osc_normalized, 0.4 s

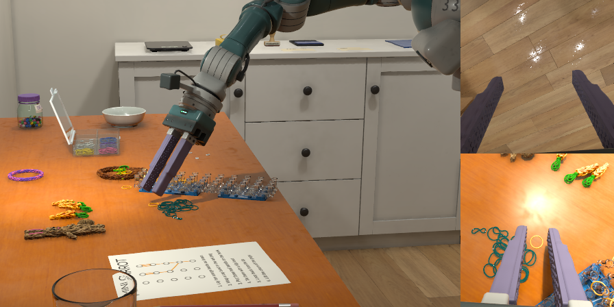R 572 -333 34, 60 -15 -79, -24 -97 0, 24. L 392 300 40, 4 -4 -100, -92 -38 -2, 80. Camera 1454 477 396, -78 -58 -25, -60 80 0

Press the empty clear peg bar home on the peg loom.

[0.003, -0.006, -0.084, 0.000, 0.000, 0.000, 0.41, 0.000, 0.000, 0.000, 0.000, 0.000, 0.000, -1.00]
